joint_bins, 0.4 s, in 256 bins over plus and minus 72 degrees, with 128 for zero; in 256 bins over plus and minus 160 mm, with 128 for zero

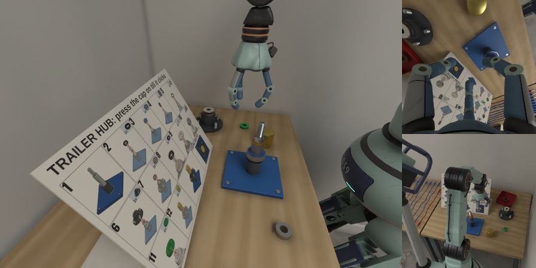R joints 3 9 117 1 45 -117, 394 -17 200, 0 0 -100, -39 92 0, 56, tips 0 -36 146, 31 18 146, -31 18 147. Torso joints 273. Base. Camera 412 484 418, 17 -81 -56, -98 -21 1

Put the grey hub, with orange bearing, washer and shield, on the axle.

143 145 109 131 130 112 113 128 126 128 129 129 128 126 129 128 128 128 128 128
